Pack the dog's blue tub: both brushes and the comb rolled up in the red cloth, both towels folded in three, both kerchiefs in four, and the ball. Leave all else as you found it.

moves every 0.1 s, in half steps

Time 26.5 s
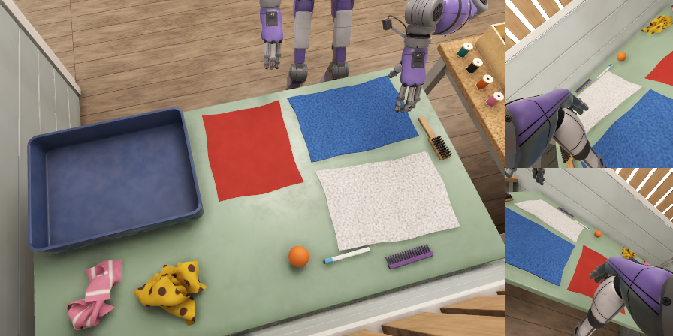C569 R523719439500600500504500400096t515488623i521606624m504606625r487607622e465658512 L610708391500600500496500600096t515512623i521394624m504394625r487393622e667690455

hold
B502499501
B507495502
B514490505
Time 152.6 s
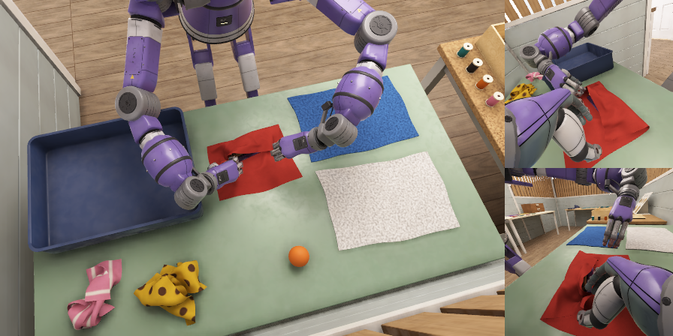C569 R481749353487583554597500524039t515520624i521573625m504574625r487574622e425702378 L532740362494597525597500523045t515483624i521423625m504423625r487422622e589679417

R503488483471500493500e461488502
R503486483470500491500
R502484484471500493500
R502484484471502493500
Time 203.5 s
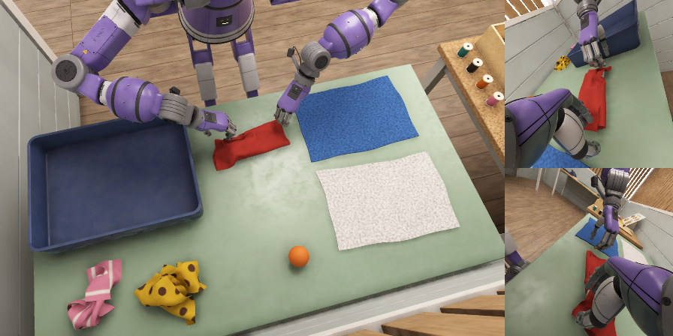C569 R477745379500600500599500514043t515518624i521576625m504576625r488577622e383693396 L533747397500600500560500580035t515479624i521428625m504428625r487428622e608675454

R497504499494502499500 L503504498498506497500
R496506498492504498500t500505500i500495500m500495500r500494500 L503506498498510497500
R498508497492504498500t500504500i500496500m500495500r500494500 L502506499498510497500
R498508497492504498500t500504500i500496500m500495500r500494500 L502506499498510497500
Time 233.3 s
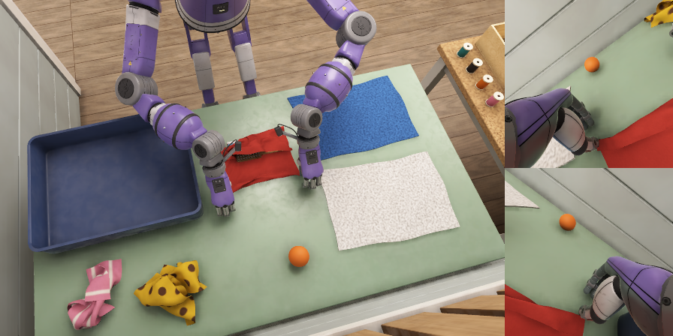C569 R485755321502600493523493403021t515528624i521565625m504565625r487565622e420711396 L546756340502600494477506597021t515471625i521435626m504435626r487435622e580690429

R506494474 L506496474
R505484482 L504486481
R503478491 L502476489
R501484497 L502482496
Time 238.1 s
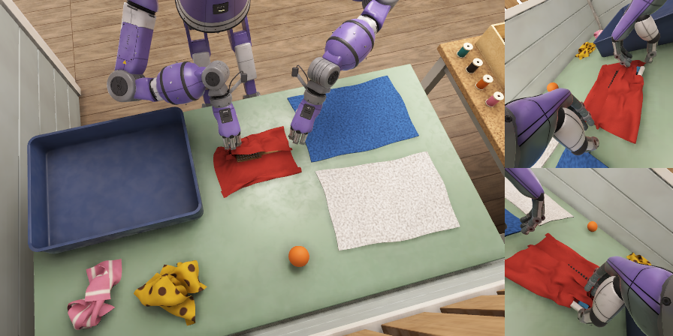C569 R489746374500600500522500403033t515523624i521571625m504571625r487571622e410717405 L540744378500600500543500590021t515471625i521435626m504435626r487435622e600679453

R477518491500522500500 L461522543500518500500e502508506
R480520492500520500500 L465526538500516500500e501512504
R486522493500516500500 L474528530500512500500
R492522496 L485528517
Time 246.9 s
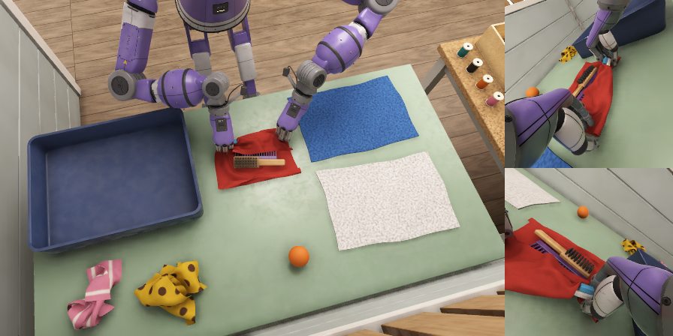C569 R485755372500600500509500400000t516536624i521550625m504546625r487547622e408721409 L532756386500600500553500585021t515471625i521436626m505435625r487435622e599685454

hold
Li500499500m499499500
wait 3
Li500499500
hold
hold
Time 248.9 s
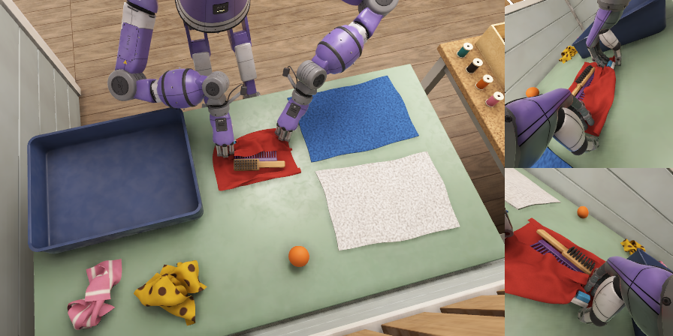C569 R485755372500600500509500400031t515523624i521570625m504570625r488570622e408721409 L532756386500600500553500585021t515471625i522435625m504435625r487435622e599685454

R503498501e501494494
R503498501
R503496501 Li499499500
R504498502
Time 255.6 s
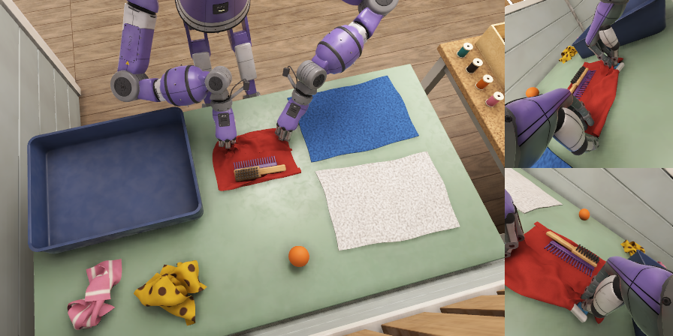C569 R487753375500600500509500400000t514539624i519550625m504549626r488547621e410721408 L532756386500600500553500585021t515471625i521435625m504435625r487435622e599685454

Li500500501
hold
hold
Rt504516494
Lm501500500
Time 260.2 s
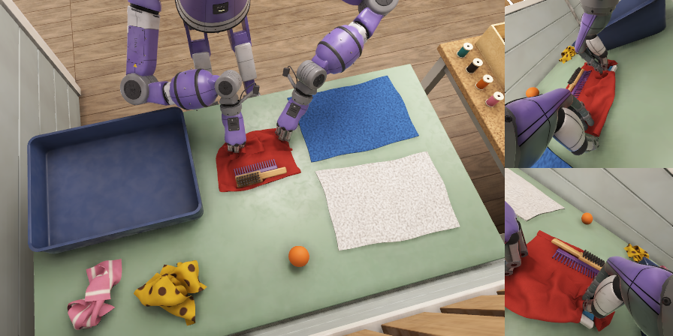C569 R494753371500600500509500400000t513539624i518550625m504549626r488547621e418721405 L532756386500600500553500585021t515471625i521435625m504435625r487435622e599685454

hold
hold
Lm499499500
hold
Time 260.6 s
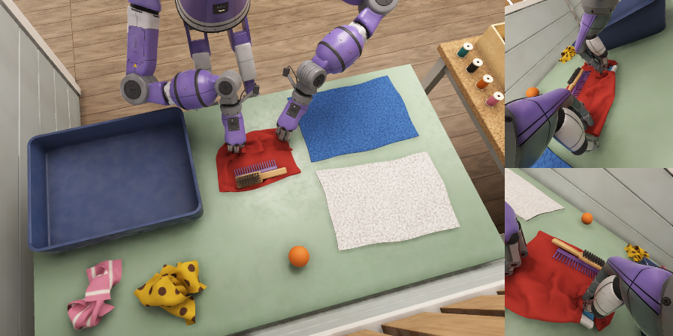C569 R494753371500600500509500400000t513539624i518550625m504549626r488547621e418721405 L532756386500600500553500585021t515471625i521435625m504435625r487435622e599685454

hold
hold
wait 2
Li501499501
hold
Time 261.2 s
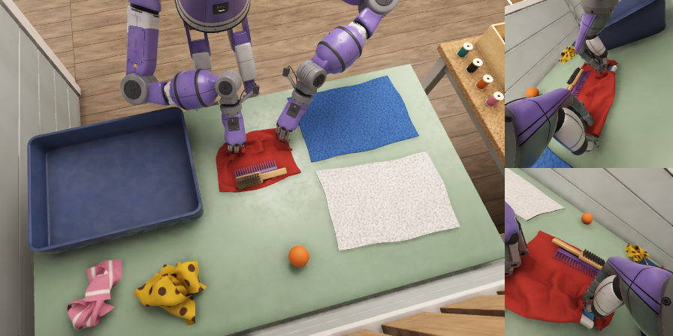C569 R494753371500600500509500400000t513539624i518550625m504549626r488547621e418721405 L532756386500600500553500585021t515471625i521435626m504435625r487435622e599685454

Lm501499501
Li500499500
hold
hold
Rt504514495i502489496m500496497r500502500
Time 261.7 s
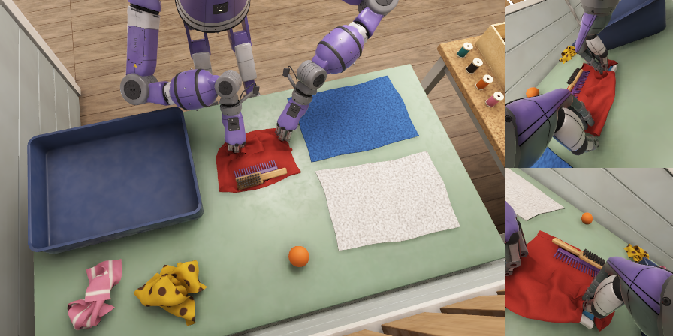C569 R494753371500600500509500400000t513539624i518550625m504549626r488547621e418721405 L532756386500600499553500585021t515471625i521435626m504435626r487435622e599685454

Rt503504498i502499499m500505499r499509501
Rt502493500i502514501m500513499r500513501
Rt501490501i500517501m500517501r500515500 Lm499500500
Rt501489501i500517500m500513501r500511499
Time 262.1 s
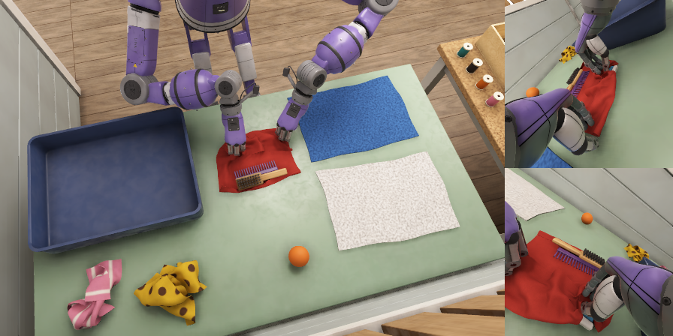C569 R494753371500600500509500400015t515532624i521562626m504562625r487562622e418721405 L532756386500600499553500585021t515471625i521435626m504435625r487435622e599685454

Ri500507499 Li499499500
Rt500496500i500501499r500503500
hold
Rt500498500 Li500499500
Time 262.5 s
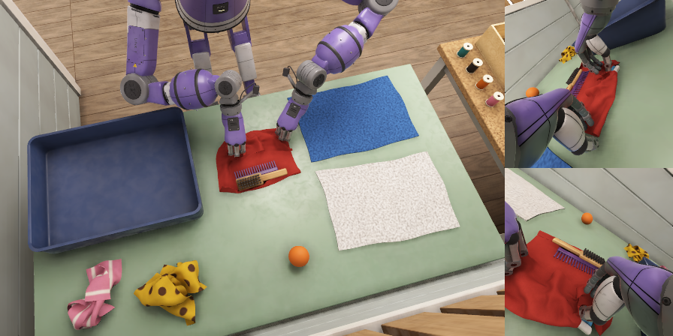C569 R494753371500600500509500400024t515527624i521566625m504566625r487566621e418721405 L532756386500600500553500585021t515471625i520435625m504435625r487435622e599685454

hold
hold
Rt500501500m500499500r500499500 Lm501500500
Rt501507499i500496499m500497499r500495500
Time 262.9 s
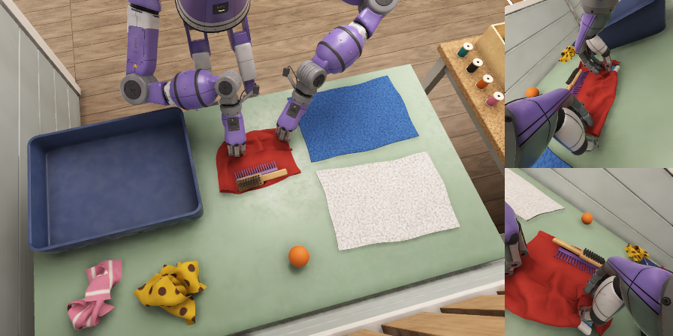C569 R494753371500600500509500400024t515527624i521566625m504566625r487565621e418721405 L532756386500600500553500585021t515471625i521435625m504435625r487435622e599685454

Rt501514497i500493498m500496498
R501498497t501515496i500492498m500496498r500496500 Li501499500
R499494498t500507498i500496499r500497500
R500490500t500499501i500500501m500499501
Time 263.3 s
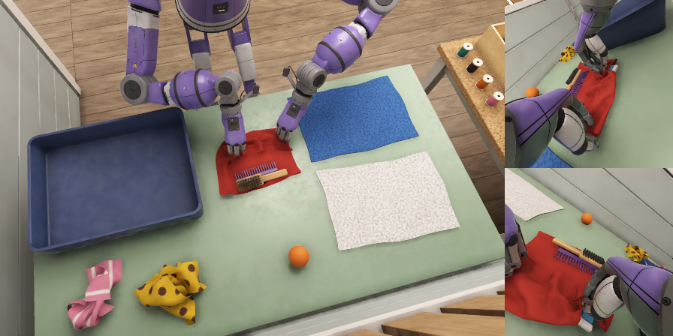C569 R494752370500600500509500400004t516541621i521558623m504561623r487560622e418721405 L532756386500600500553500585021t515471625i521435625m504435625r487435622e599685454

R500486500t499487504i500508502m500504502r500506500
R500484500t499488503 Lm499499500
R500484500e502490492
R499486506e500492493 Li500500501
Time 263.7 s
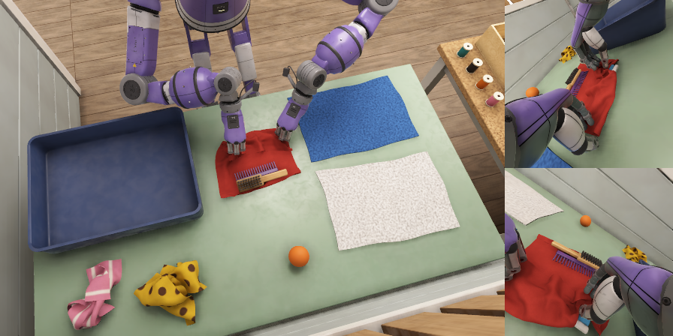C569 R494748371500600500509500400022t515529624i521566625m504565625r487566622e418720404 L532756386500600500553500585021t515471625i521435625m504435625r487435622e599685454

R494490516e497498499
R491494526e493504504 Li499500501m500500501
R491498526e493504507
R491500526e493506507
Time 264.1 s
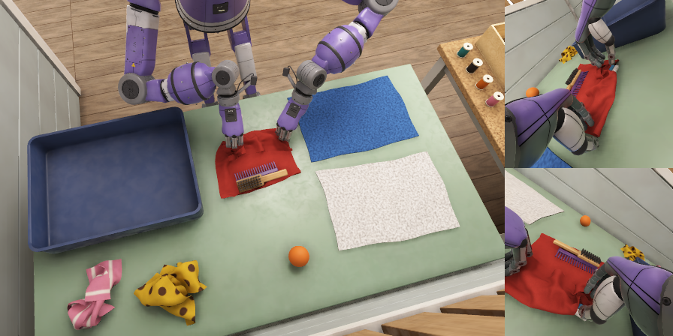C569 R492747376500600500509500400022t515528624i521566625m504565625r487566622e417720405 L532756386500600500553500585021t515471625i521436626m504435626r487435622e599685454

R490500528e493506507 Li500499500
R493502522
Lm501500500
Li500499500
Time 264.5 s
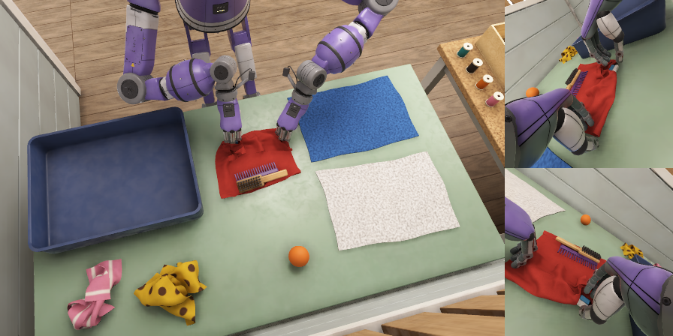C569 R491747379500600500509500400022t515528624i521566625m504565625r487566622e416721406 L532756386500600499553500585021t515471625i521436626m504436625r487435622e599685454

R500500500
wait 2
Li501499500
Rt504501500i501504501m500501500 Lm499499500
Rt527513498i502523501m500512503r500505501
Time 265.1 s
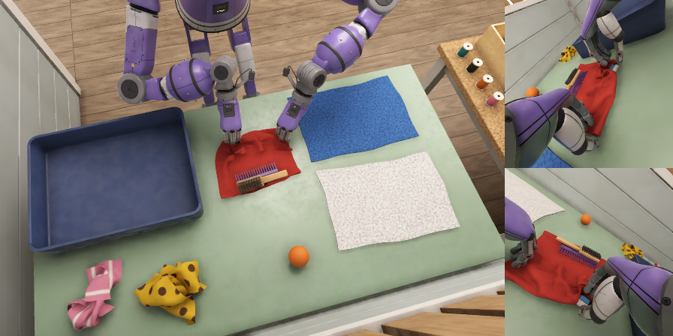C569 R491747379500600500509500400024t518529624i521569626m504566625r487567622e416721406 L532756386500600500553500585021t515471625i521435625m504435625r487435622e599685454

Rt546532485i503549492m500545503r498527503 Li500499500
Rt545549469i504559480m500564493r496555493
Rt520556458i504550473m501566476r496565478
Rt492547462i502524484m501539478
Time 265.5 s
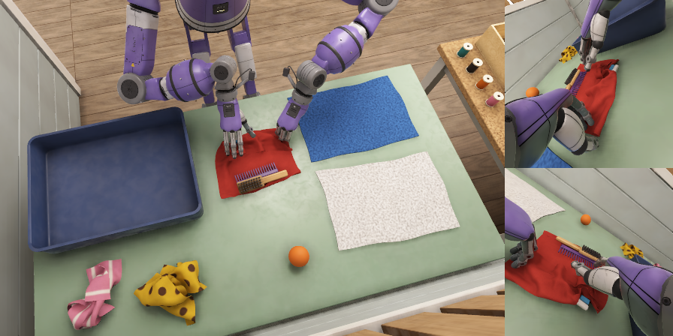C569 R491747379500600500509500400037t570586588i526636604m504640614r483631610e416721406 L532756386500600500553500585021t515471625i521435625m504435625r487435622e599685454

Rt487526479i501510492m501517487
Rt493508495i499499502m500503498r500504496
Rt500493506i493478517m499479513r500492506
Rt495478512i490446527m499432516r502453519
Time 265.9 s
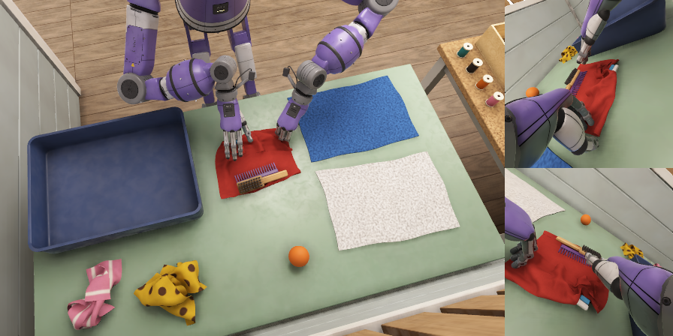C569 R491747379500600500509500400017t558598581i522626613m504634618r483634607e416721406 L532756386500600500553500585021t515471625i521435625m504435625r487435622e599685454

Rt483465511i493423519m501404483r505412498 Lm501499500
Rt470457501i498437506m503425456r507416460
Rt472463496i500466498m502467458r506453451 Li499500500
Rt483478494i500489498 Lm500500501
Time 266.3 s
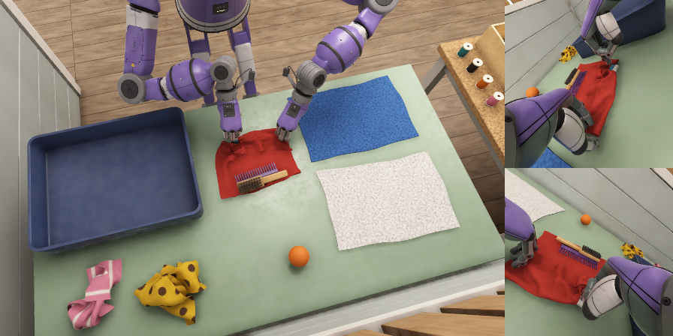C569 R491747379500600500509500400000t528550585i516555627m506544581r490540575e416721406 L532756386500600500553500585021t515471625i521435625m505435625r487435622e599685454

Rt492491497m500498493
Rt496497496i500497499m500500495r500500494 Li500500501
R496504498t498498498i500497499
R488510493t498499498i501496499
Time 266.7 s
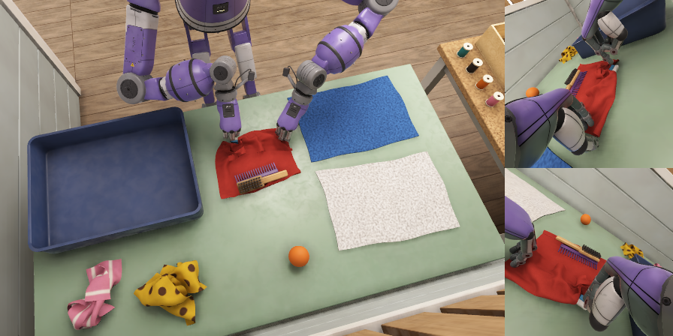C569 R490748379500600500510500400000t522545581i517551625m506544575r490540567e415721406 L532756386500600499553500585021t515471625i521436626m504435625r487435622e599685454

R487516492 Lm499499500
R491518494
R495516496 Li501499500
R499514498
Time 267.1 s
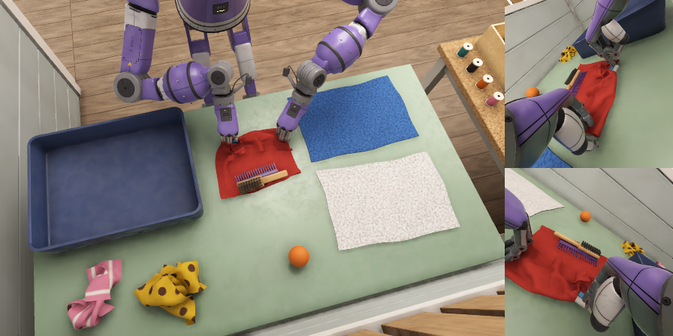C569 R488751378500600500510500400000t521545580i517548625m506544575r490540567e412722408 L532756386500600499553500585021t515471625i521436626m504435625r487435622e599685454

R500514500
R500514500
R500510500
Li500499500
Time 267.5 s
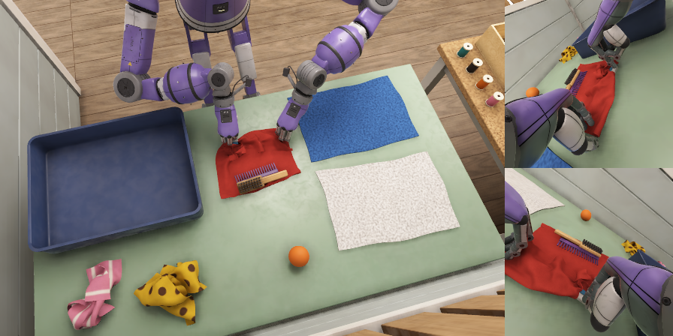C569 R488753378500600500509500400000t521545580i518548625m506544575r490540567e412722408 L532756386500600499553500585021t515471625i521436626m504435625r487435622e599685454

hold
hold
Ri499500500 Li500499500m501500501
hold
hold
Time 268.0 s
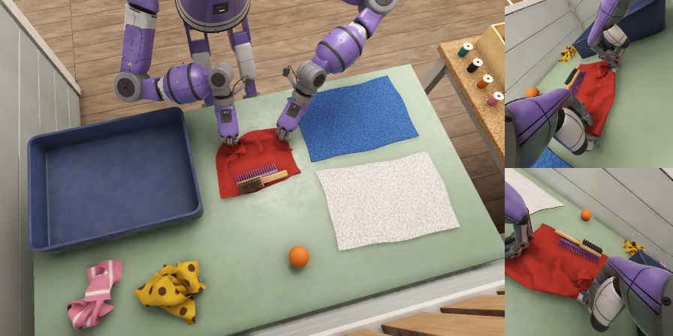C569 R488753378500600500509500400000t521545580i517548624m506544575r490540567e412722409 L532756386500600499553500585021t515471625i521435625m504435625r487435622e599685454

Li500499500
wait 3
Lm499500500
hold
Ri499501500
hold
R500504500 Lm500499500
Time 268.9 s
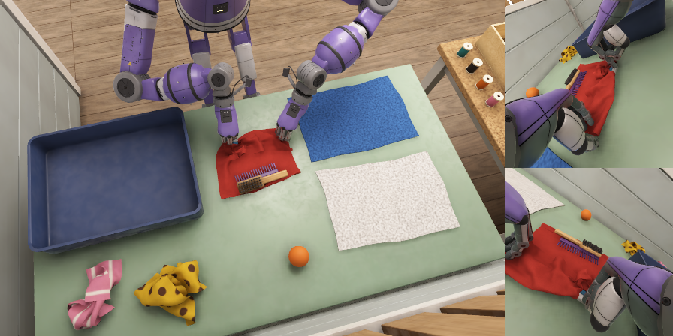C569 R488753378500600500509500400000t521544580i517547624m506544575r490540567e412722409 L532756386500600500553500585021t515471625i521435625m504436625r487435622e599685454

Ri499503501
Li499500501
hold
hold
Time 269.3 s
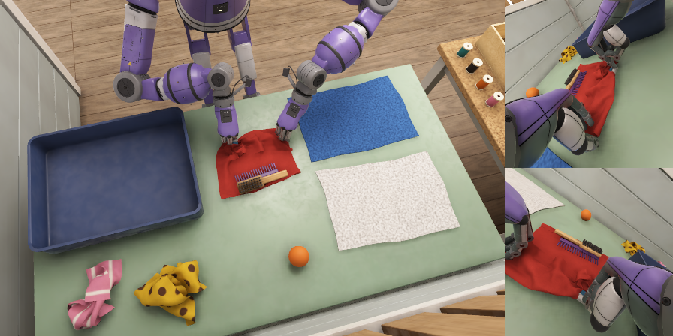C569 R488753378500600500509500400000t521544580i517548624m506544575r490540567e412722409 L532756386500600499553500585021t515471625i520436626m504435625r487435622e599685454

Lm501500500
hold
Li501500500
hold
Li501499500m499500500
Ri499503501
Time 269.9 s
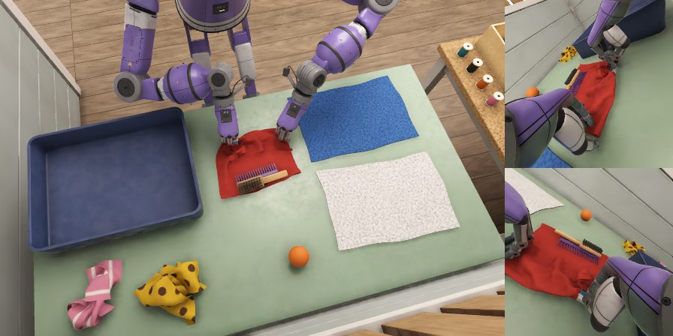C569 R488753378500600500509500400000t521544580i517547624m506544575r490540567e412722409 L532756386500600499553500585021t515471625i521436626m504435625r487435622e599685454

hold
Li500499500
hold
R497504499
R489504502
R485504506 Lm501500501
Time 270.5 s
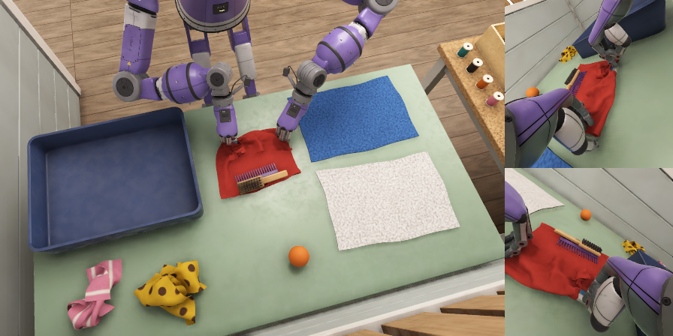C569 R487753378501600500510500400000t521544580i517548625m506544575r490540567e411722409 L532756386500600500553500585021t515471625i521435625m504435625r487435622e599685454

R483504504i499503501
R483504504
R482504505
R482506505
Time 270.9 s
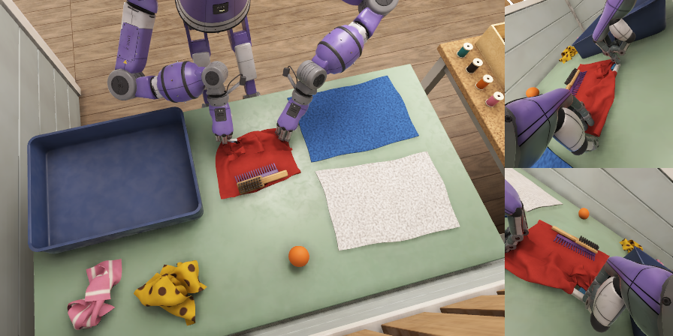C569 R484753379501600499509499400000t521545580i517549625m506544575r490540567e407722410 L532756386500600499553500585021t515471625i521435625m505436626r487435622e599685454

R482506505i500501500
R482506505 Lm500499500
R482506505i499500500e482492502 Lm499499500
R486504505i499502501e486492500
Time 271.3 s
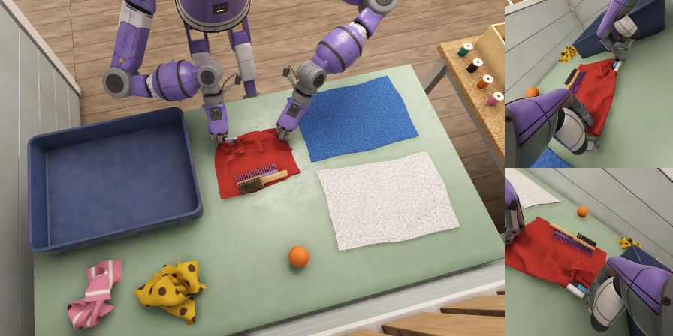C569 R480754380500600500509500400000t521545580i517548625m506544575r490540567e404721411 L532756386500600499553500585021t515471625i521435625m504435625r487435622e599686454

Ri499501501
R498500501i500499500
hold
hold
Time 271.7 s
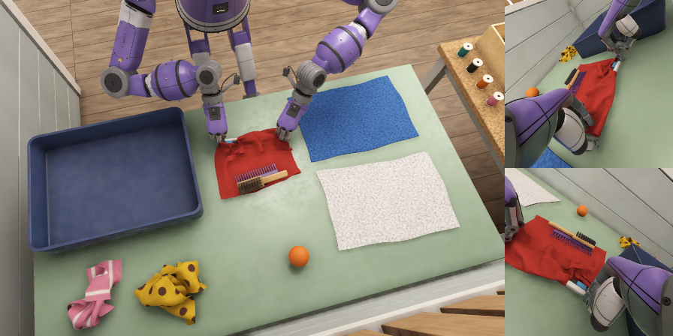C569 R480754381500600500509500400000t521544580i517548625m506544575r490540567e403720411 L532756386500600500553500585021t515471625i521435625m504435625r487435622e599685454

hold
R509488496
R520478491
R527482487
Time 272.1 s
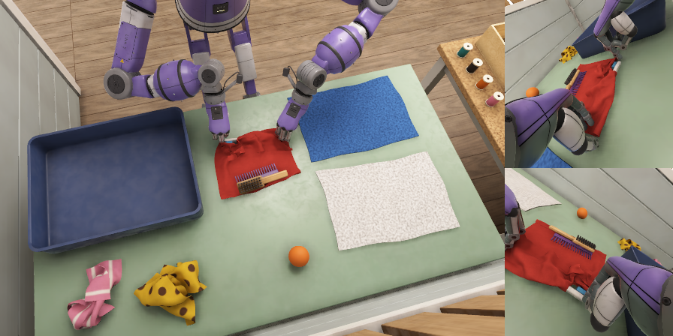C569 R482751379500600500509500400000t521544580i517547624m506544575r490540567e405720410 L532756386500600500553500585021t515471625i521435625m504435625r487435622e599685454

R532492483 Lm501499500
R533498480
R530502480
R518508488 Li499500500
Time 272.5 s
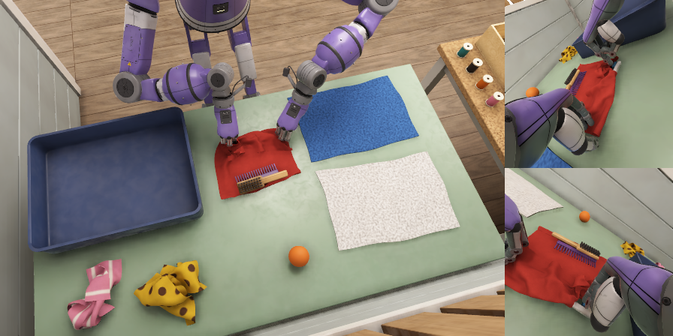C569 R489751375500600500509500400000t521544580i517547624m506544575r490540567e412721407 L532756386500600500553500585021t515471625i521435625m505435625r487435622e599685454

R508512494
R502516499 Lm499500501
R502518499
R500518500 Li501500500
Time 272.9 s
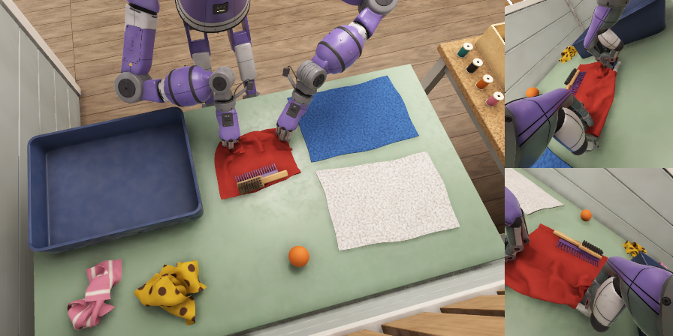C569 R489754375500600500509500400000t521544580i517547624m506544575r490540567e413722408 L532756386500600500553500585021t515471625i520436625m504435625r487435622e599685454

R500516500
R500510500
R500504500 Li500499500
Lm500499500
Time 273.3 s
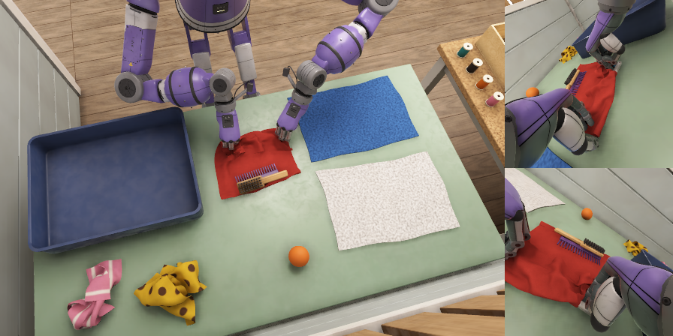C569 R489756375500600500510500400000t521544580i517547624m506544575r490540567e413723408 L532756386500600500553500585021t515471625i521435625m504436625r487435622e599686454

hold
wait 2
R494500502
R486500505
R483500507
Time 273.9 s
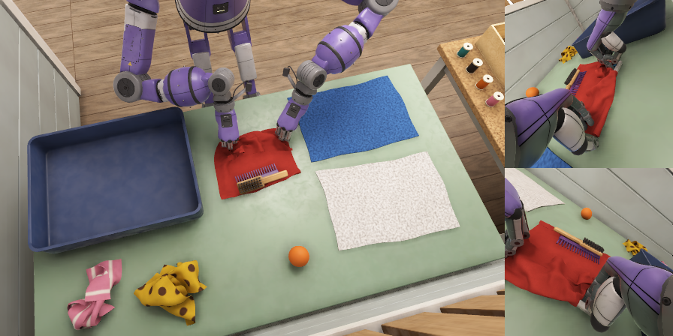C569 R488756376500600500510500400000t521544580i517547624m506544575r490540567e411723409 L532756386500600500553500585021t515471625i521435625m504435625r487435622e599686454

R483500507 Li500500501
R485502506e482492502
R485502506
R483500504 Li500499500
